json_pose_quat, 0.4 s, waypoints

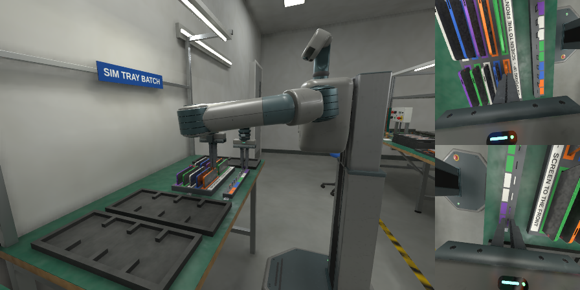R 420 -105 842, 0 0 -100, 100 1 0, 14. L 533 108 906, 0 0 -100, -100 0 0, 2. Base. Camera 152 997 1193, 37 -91 -19, -93 -37 -2
{"right": {"position": [0.420, -0.105, 0.842], "rotation": [0.001, -0.705, -0.710, 0.002], "gripper": 0.014}, "left": {"position": [0.533, 0.108, 0.906], "rotation": [0.001, -0.708, 0.706, 0.000], "gripper": 0.002}, "base": [0.000, 0.000, 0.000]}

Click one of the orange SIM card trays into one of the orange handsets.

{"right": {"position": [0.420, -0.105, 0.841], "rotation": [0.001, -0.705, -0.709, 0.001]}, "left": {"position": [0.532, 0.108, 0.900], "rotation": [0.000, -0.708, 0.706, 0.000], "gripper": 0.000}}
